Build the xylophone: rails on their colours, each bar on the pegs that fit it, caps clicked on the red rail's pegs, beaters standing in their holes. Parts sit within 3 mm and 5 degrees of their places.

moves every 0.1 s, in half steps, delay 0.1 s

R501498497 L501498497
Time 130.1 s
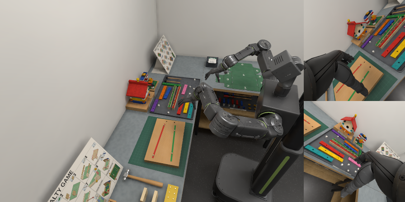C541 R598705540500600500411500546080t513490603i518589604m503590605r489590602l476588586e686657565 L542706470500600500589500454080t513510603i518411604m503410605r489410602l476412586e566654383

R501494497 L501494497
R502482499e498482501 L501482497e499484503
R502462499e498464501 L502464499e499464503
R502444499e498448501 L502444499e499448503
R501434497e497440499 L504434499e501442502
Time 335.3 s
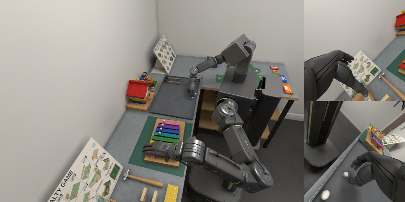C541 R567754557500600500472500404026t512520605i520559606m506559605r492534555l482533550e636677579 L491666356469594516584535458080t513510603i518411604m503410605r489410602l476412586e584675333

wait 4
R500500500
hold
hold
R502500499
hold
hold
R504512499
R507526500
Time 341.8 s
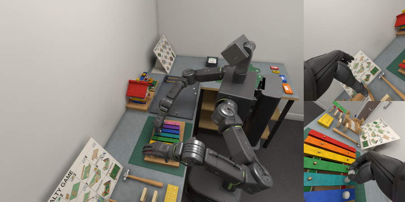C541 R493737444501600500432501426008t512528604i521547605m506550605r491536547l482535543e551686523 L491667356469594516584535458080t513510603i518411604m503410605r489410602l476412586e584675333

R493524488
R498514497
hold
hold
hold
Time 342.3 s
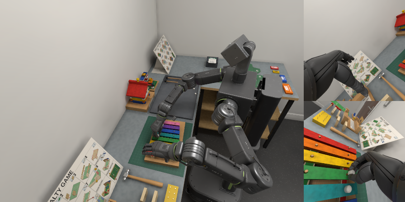C541 R491741440500600500431500427008t512528604i521547605m506550605r491536547l482535543e550688517 L491666356469594516584535458080t513510603i518411604m503410605r489410602l476412586e584675333

Rt501509497i499497499
hold
hold
R504498502
hold
hold
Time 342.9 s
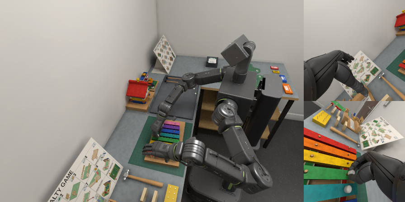C541 R491741440500600500431500427008t512528604i520547605m506550605r491536547l482535543e550689517 L491666356469594516584535458080t513510603i518411604m503410605r489410602l476412586e584675333

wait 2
R503500500
R502502499501500502500
R503504498503500500500
R503506498
R504506499
R503508500
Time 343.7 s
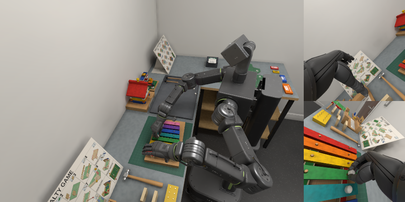C541 R491742439500600501431501427008t512528604i520547605m506550605r491536547l482535543e550689517 L491666356469594516584535458080t513510603i518411604m503410605r489410602l476412586e584675333

R503508500
R503510500e505516494
R503510500e507522492
R503510500e507522492
Re505518494
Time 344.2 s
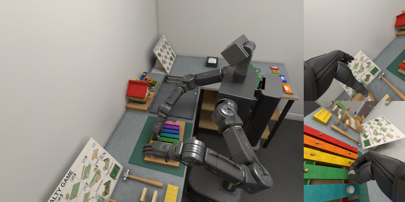C541 R491744439500600501431501427008t512528604i520547605m506550605r491536547l482535543e551692516 L491666356469594516584535458080t513510603i518411604m503410605r489410602l476412586e584675333

hold
hold
hold
Rt500496500i500502500m500502500
hold
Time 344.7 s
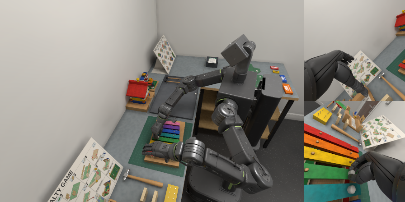C541 R491745439500600501431501427008t512528604i520547605m506550605r491536547l482535543e552693516 L491666356469594516584535458080t513510603i518411604m503410605r489410602l476412586e584675333

Rt500496500m501502500
Rt500495500i500502500m501502500
Ri499502500m500502500
Rm499502500
Rt500499500i499502500m499502500
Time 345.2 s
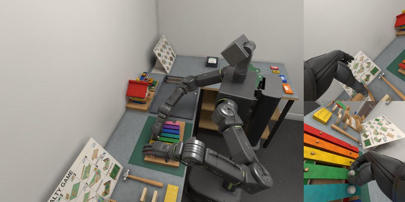C541 R491745439500600501431501427019t512521604i520551605m506554605r491536547l482535543e552693516 L491666356469594516584535458080t513510603i518411604m503410605r489410602l476412586e584675333

Ri499502500m499502500
Ri499502500m499502500
Rt500501500i499502500m499502500
Ri499502500m499502500
Ri499502500
Ri499502500m499501500
Ri500503500
R503484500t501499500i502504500m501501500r500498508l501498507
R503460500
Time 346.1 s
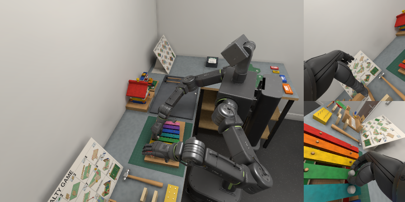C541 R491745439500600501431501427023t512521604i518556605m503558605r491536547l482535543e552693516 L491666356469594516584535458080t513510603i518411604m503410605r489410602l476412586e584675333

R515448524r500498507
R537456564500502500500
R560470608e532488621
R575480636499502498500e554494644
R583488650498502497500e570492649
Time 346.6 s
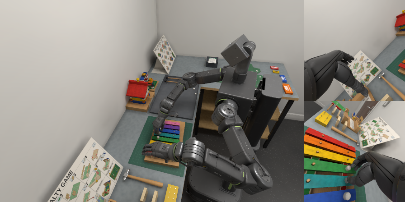C541 R497737450499600501431500428025t513520604i520559605m505558605r492534555l482533550e556690533 L491666356469594516584535458080t513510603i518411604m503410605r489410602l476412586e584675333

R586490653498502497500
R588492653498502497500
R588492653498502497500
R588492654498502497500
R587492655499502496500e633472606
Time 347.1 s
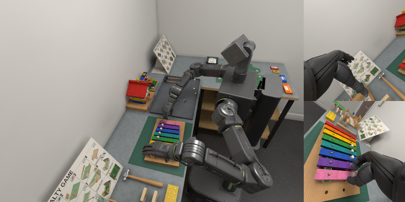C541 R514735482500600499429499429025t513520604i520559605m505558605r492534555l482533550e578689562 L491666356469594516584535458080t513510603i518411604m503410605r489410602l476412586e584675333

R587492655499502496500e640464593
R587492655498502497500
R585492656498504497500
R581494657498504497500
R573496660496504495500
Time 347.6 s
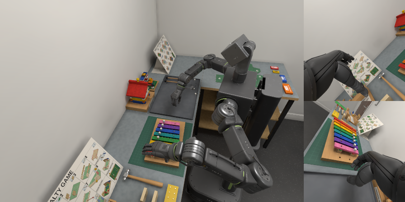C541 R532733514501600497428499431025t513520604i520559605m505558605r492534555l482533550e609682578 L491666356469594516584535458080t513510603i518411604m503410605r489410602l476412586e584675333

R564498664496504495500
R553498670495506494500
R543502672494506495500
R537502674494508495500
R534506674494510495500e534482499
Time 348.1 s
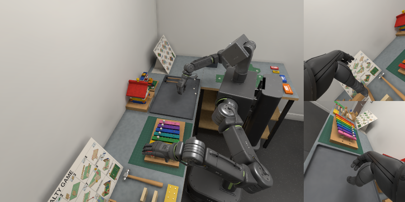C541 R543733544504600494426499433025t513520604i520559605m505558605r492534555l482533550e628677580 L491666356469594516584535458080t513510603i518411604m503410605r489410602l476412586e584675333

R546508670492512493500e529484499
R566510660488516491500
R593514643486520488500
R618516619482522486500
R622526594483522487500
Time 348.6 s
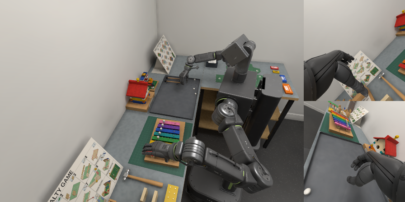C541 R554735578509599486420499441025t513520604i520559605m505558605r492534555l482533550e636675579 L491666356469594516584535458080t513510603i518411604m503410605r489410602l476412586e584675333

R607540570486520488500
R577558547490514490500
R546574526
R521578512498504497500
R509574506
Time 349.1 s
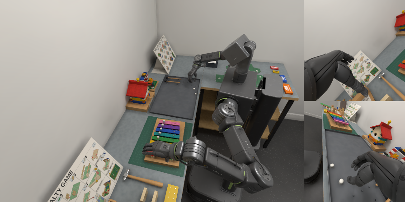C541 R574744592513596474413499451025t513520604i520559605m505558605r492534555l482533550e642675578 L491666356469594516584535458080t513510603i518411604m503410605r489410602l476412586e584675333

R506556501
R503532500
hold
hold
R502500499
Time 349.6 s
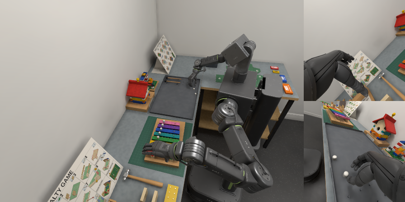C541 R575755593514596474412500452025t513520604i520559605m505558605r492534555l482533550e639679578 L491666356469594516584535458080t513510603i518411604m503410605r489410602l476412586e584675333

hold
hold
hold
R500498497
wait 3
R506508491
R509516486
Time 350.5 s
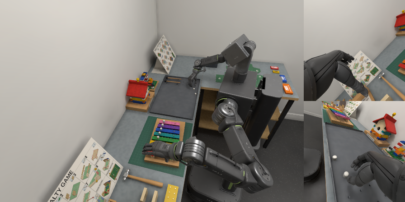C541 R575755592514596474412500452025t513520604i520559605m505558605r492534555l482533550e639679578 L491666356469594516584535458080t513510603i518411604m503410605r489410602l476412586e584675333

R511522484
R507526490
R504526495
R500526497
hold
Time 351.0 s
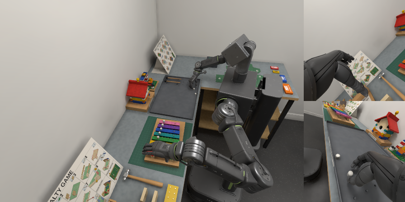C541 R576760590514596474412500452025t513520604i520559605m505558605r492534555l482533550e639680578 L491666356469594516584535458080t513510603i518411604m503410605r489410602l476412586e584675333

hold
R502502499
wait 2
Rt500504500i500496500m500495500
hold
Rt500504500i500496500m500495500
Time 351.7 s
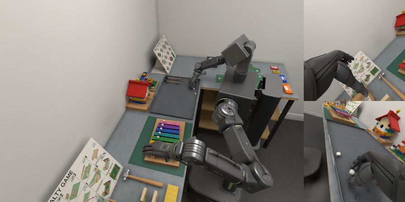C541 R576761590514596474412500452022t513522604i520557605m505557605r492534555l482533550e638681578 L491666356469594516584535458080t513510603i518411604m503410605r489410602l476412586e584675333

Rt500504500i500495500m500495500
Rm500495500
Rt500503500i500495500m500495500
Rt500504500i500495500m500495500
Rt500499500i500495500m500499500
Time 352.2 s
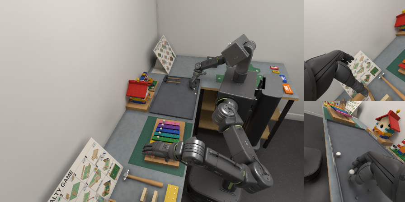C541 R576761590514596474412500452012t513526604i520551605m505550606r492534555l482533550e638681577 L491666356469594516584535458080t513510603i518411604m503410605r489410602l476412586e584675333

Rt500501500i500499500m500499500
Rt500506498i500498499m500497498
Rt501511497i499497499m500495498r500500497l500500498
Ri499497498
Ri499496498
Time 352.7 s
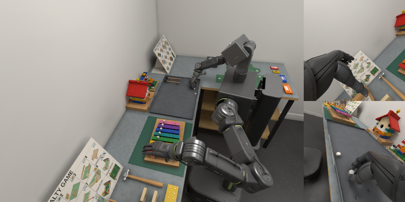C541 R576761590514596474412500452009t513527604i520549606m505549605r492534555l482533550e638681577 L491666356469594516584535458080t513510603i518411604m503410605r489410602l476412586e584675333

Rt500508498r500500498l501500498
Rt500506499m500497499r500500498
Ri500497500r500500498l501500498
Rr500501498
Rl500501499
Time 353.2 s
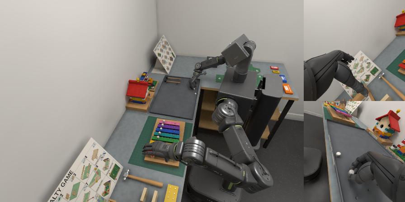C541 R576761590514596474412500452009t513527605i520549605m505548605r492534551l483533547e638681577 L491666356469594516584535458080t513510603i518411604m503410605r489410602l476412586e584675333

R500496500
R500476500
R499450498
R496422495
R494404489
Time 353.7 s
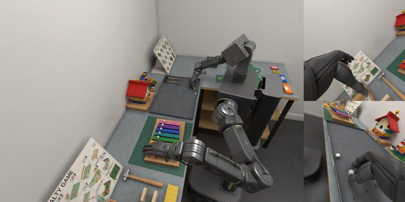C541 R576757590514596474412500452009t513527605i520549606m505549606r492534550l482534545e641678577 L491666356469594516584535458080t513510603i518411604m503410605r489410602l476412586e584675333

R481398471
R464406452t501508497i499496498r500501499l500501499
R439428421499502498500m500496498
R420452395499504498500t502509497i499495498r500501498l500501498
R407472377498506501500e467504509
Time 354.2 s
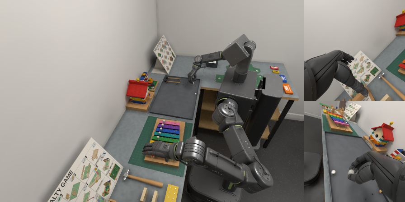C541 R570739583514596475412500452009t513527604i520549605m505549606r492535549l482534545e645673577 L491666356469594516584535458080t513510603i518411604m503410605r489410602l476412586e584675333

R401484369498506501500
R401490366498506501500r500501499
R400494365498506501500
R400494365500506503500
R399494363500506503500
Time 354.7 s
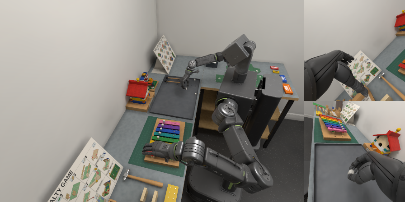C541 R547735554514596474410501456009t514527604i520549605m505548605r492536547l482535543e631677579 L491666356469594516584535458080t513510603i518411604m503410605r489410602l476412586e584675333

R401494362498506501500e389522498
R404494360498506501500
R408496359
R413498355500506503500
R419500353501506502500
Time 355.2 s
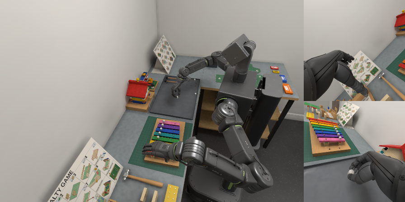C541 R527734525513595473409500459009t514527604i520549605m505548605r492536547l482535543e606682577 L491666356469594516584535458080t513510603i518411604m503410605r489410602l476412586e584675333

R422500351501508502500e368518449
R427500347e369518437
R432502347498506501500e371518423
R436502343498506501500
R441504342500506503500
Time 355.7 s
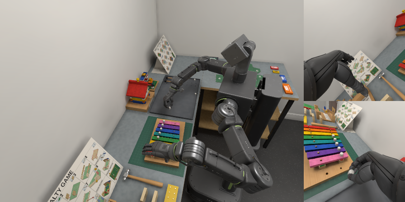C541 R512734497512596473407501463009t514527604i520549605m505548605r492536547l482535543e584685568 L491666356469594516584535458080t513510603i518411604m503410605r489410602l476412586e584675333

R445504342501508502500
R447504340
R448504339500508503500e411520369
R450506341e419512361
R451506342498506501500
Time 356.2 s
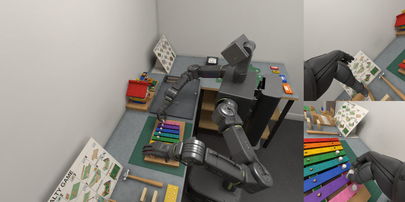C541 R498735461510596472405500467009t514527604i520549605m505548605r492536547l482535543e559690539 L491666356469594516584535458080t513510603i518411604m503410605r489410602l476412586e584675333

R454506350500506500500
R461510372501506502500
R471514400
R481522437500504503500
R492530466
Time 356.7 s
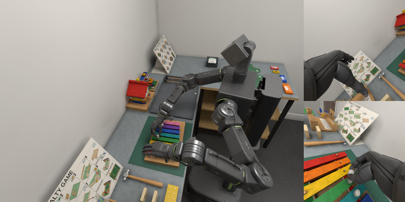C541 R489737434509596472404500470009t514527604i520549605m505548605r492536547l482535543e551691514 L491666356469594516584535458080t513510603i518411604m503410605r489410602l476412586e584675333

R498524487
hold
R502504499
Rt500509497l500500499
R503500500
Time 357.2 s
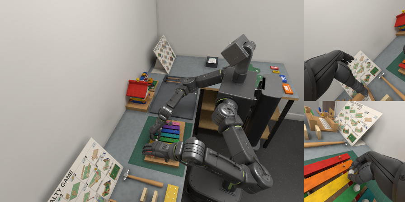C541 R488741431508595471404500471009t514527604i520549605m505548605r492536547l482535543e551693512 L491666356469594516584535458080t513510603i518411604m503410605r489410602l476412586e584675333

hold
hold
hold
R502498503
hold
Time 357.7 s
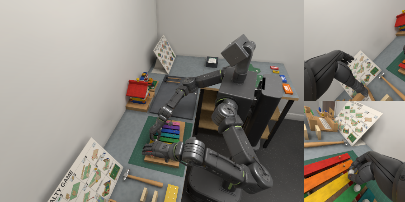C541 R488741431508596472404500471008t513527604i521549605m505549605r492536547l482535542e551693511 L491666356469594516584535458080t513510603i518411604m503410605r489410602l476412586e584675333

R504498502
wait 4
R501502502502500499500
R500506503504500499500
R500510503
R501510502
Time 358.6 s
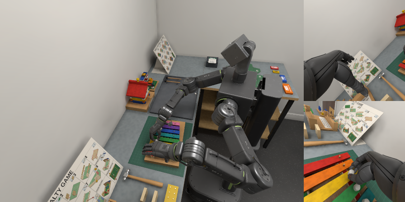C541 R488742431509596473404501471008t513528604i521549605m505549605r492536547l482535542e551693511 L491666356469594516584535458080t513510603i518411604m503410605r489410602l476412586e584675333

R502510503
R504508502
R504508502
R503508500
R503506500
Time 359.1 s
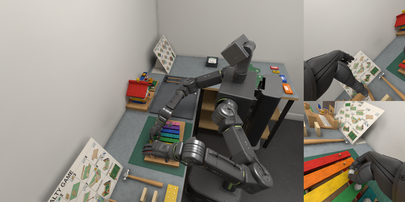C541 R487744431509596473404501471008t513528604i521549605m506549605r492536547l482535542e551694511 L491666356469594516584535458080t513510603i518411604m503410605r489410602l476412586e584675333

hold
hold
hold
Rt499495500i500502500m500502500
hold
Rt500495500m501502500
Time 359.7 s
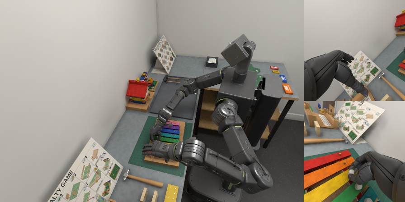C541 R487745431509596473404501471011t513526604i521550605m506549605r492536547l482535542e552695510 L491666356469594516584535458080t513510603i518411604m503410605r489410602l476412586e584675333

Rt500495500i499502500m501502500
Rt500498500i500502500m501502500
Rm500502500
Ri499502500m499502500
Ri499502500m499502500
Ri499502500m499502500
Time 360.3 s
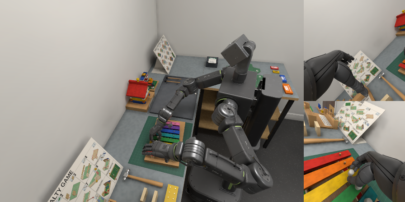C541 R488745431509596473404501471019t512521604i520553605m506553605r492536547l482535542e552695510 L491666356469594516584535458080t513510603i518411604m503410605r489410602l476412586e584675333

Ri499502500m499502500
Ri499502500m499502500
Ri499503500m499502500
Ri499502500m499502500
Rm499502500
R503484500t500499501i502501500m501502500r500497508l501498508e496486501
